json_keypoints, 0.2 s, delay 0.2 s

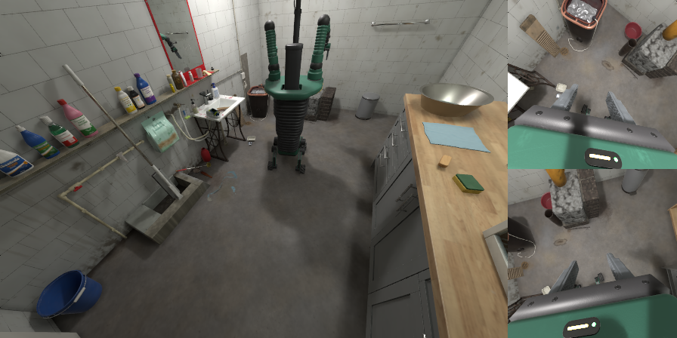R 505 -278 1089, 32 -7 -94, -21 -98 0, 65. L 506 287 1085, 32 7 -94, 21 -98 0, 65. Base. Camera -1792 -105 1648, 66 23 -71, 24 -97 -9
{"right": {"points": [466.3, -269.3, 1202.2, 513.9, -236.5, 1088.7, 495.7, -319.7, 1089.0]}, "left": {"points": [467.4, 278.9, 1198.6, 515.0, 246.0, 1085.3, 497.6, 328.9, 1085.6]}, "base": [0.0, 0.0, 0.000]}

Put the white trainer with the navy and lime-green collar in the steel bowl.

{"right": {"points": [465.6, -270.7, 1202.1, 513.4, -237.4, 1088.9, 495.4, -320.6, 1088.8]}, "left": {"points": [466.7, 277.8, 1199.4, 514.3, 245.4, 1085.9, 496.8, 328.2, 1086.5]}, "base": [-51.0, 58.6, 0.211]}
